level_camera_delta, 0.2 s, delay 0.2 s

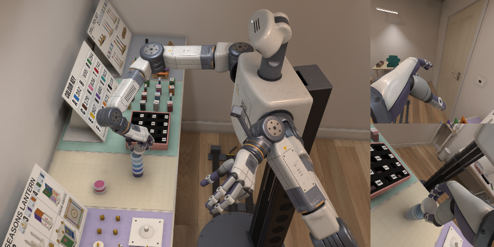R -140 1226 1160, 0 100 -1, 96 0 29, 42, tips 15 18 124, 25 74 125, 6 75 125, -10 43 56, -22 42 51. L 81 790 603, -76 56 -34, -9 43 90, 96, tips 15 12 123, 23 -106 124, 6 -106 125, -10 -40 66, -21 -39 60. Base. Camera 2192, 2 69 73, 100 -3 0

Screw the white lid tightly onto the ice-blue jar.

R499500501501410501486t503534490i498482496m500483495r500500500l500500500 L500500500500500500500t500500500i500500500m500500500r500500501l499500501 B500500500
